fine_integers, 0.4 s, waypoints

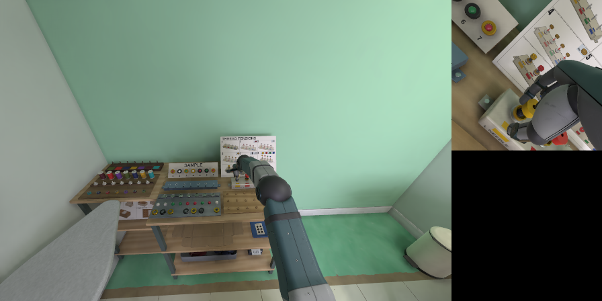R 791 176 88, 0 0 -100, 98 21 0, 19, tips 15 21 124, 19 67 125, 7 43 74. Camera 28 185 764, 85 7 -52, 8 -100 0
79139,17588,8791,19716,24443,-77,1937,1476,2070,12428,1917,6707,12456,659,4307,7446

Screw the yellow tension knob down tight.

81118,15630,8835,19862,24376,-11,2535,1480,2083,12437,1268,7912,12553,661,4309,7459
